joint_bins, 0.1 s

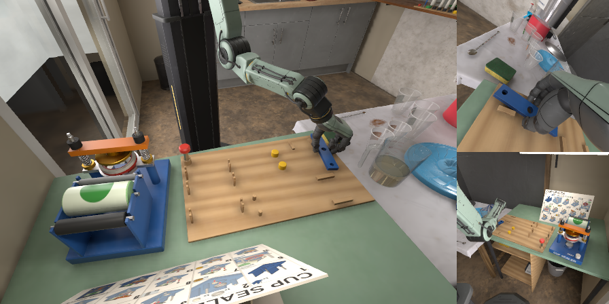R joints 2 15 79 31 -74 -59, 619 95 808, -1 -1 -100, 58 81 -1, 37, tips 20 26 149, 31 81 150, 8 84 150, -13 48 79. Torso joints 720. Camera 851 -519 1328, -57 44 -69, 62 79 -1

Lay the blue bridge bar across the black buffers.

128 128 128 128 128 128 46 128 128 128 128 130 128 128 128 128 128 128 128 128
